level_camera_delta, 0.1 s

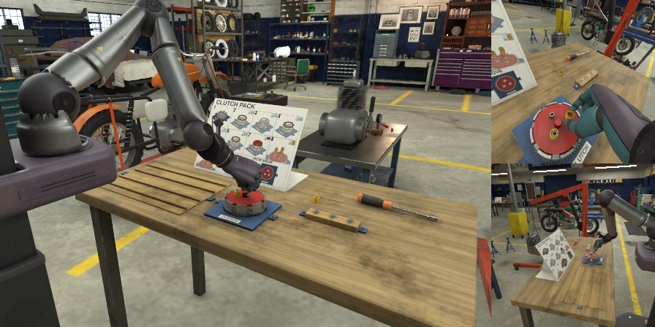R 10 405 909, 7 90 43, 99 -1 -13, 6, tips 15 32 124, 15 61 125, 7 45 62, -10 43 56, -22 42 51. Base. Camera 489, 0 34 94, 100 0 0

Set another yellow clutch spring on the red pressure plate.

R500505500499500501494t500508498i501493498m500500500r500500500l501500501 B500500500
